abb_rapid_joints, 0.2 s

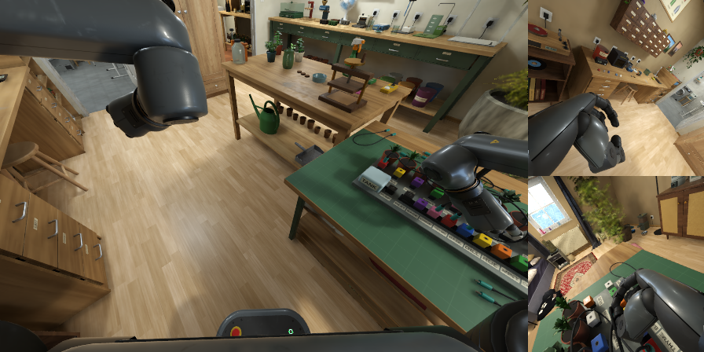R joints 79 104 -102 99 -113 107 38, 335 -615 117, 7 -84 -54, -97 6 -23, 0, tips 15 42 108, 24 50 109, 6 45 63, -14 43 56. L joints 138 75 -112 123 -107 104 21, 507 242 344, 90 19 -40, 31 -91 27, 5, tips 17 -31 108, 25 -61 109, 6 -44 75, -13 -40 66. Torso joints 513. Base. Head -1 47. Camera 130 -3 527, 68 -2 -74, -3 -100 0
T_ROB_R: MoveAbsJ [79.0,104.2,-101.6,99.0,-113.3,106.9,38.2], vmax, fine, tool0;
T_ROB_R: g_MoveTo 0.0;
T_ROB_R: Set_thumb [15.4,42.2,107.7];
T_ROB_R: Set_index [24.2,50.1,108.8];
T_ROB_R: Set_middle [5.6,45.2,63.4];
T_ROB_R: Set_ring [-13.6,42.7,56.1];
T_ROB_L: MoveAbsJ [138.0,75.0,-112.3,123.4,-107.0,104.2,20.9], vmax, fine, tool0;
T_ROB_L: g_MoveTo 4.7;
T_ROB_L: Set_thumb [17.0,-31.3,107.6];
T_ROB_L: Set_index [25.3,-61.3,108.6];
T_ROB_L: Set_middle [5.6,-43.7,74.6];
T_ROB_L: Set_ring [-13.1,-40.0,66.5];
Set_torso [512.9];
Set_base [0.0,0.0,0.0];
Set_head [-1.5,47.4];

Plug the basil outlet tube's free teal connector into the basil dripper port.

T_ROB_R: MoveAbsJ [79.0,104.3,-101.4,99.2,-113.1,107.0,38.3], vmax, fine, tool0;
T_ROB_R: Set_thumb [18.5,49.0,104.1];
T_ROB_R: Set_index [24.2,43.8,104.7];
T_ROB_R: Set_middle [5.6,45.2,63.3];
T_ROB_R: Set_ring [-13.4,42.2,56.6];
T_ROB_L: MoveAbsJ [138.0,75.1,-112.3,123.5,-107.1,104.2,20.9], vmax, fine, tool0;
T_ROB_L: g_MoveTo 4.4;
T_ROB_L: Set_thumb [17.3,-31.6,107.3];
T_ROB_L: Set_index [25.9,-61.3,108.6];
T_ROB_L: Set_middle [5.6,-43.5,74.7];
T_ROB_L: Set_ring [-13.2,-40.1,66.3];
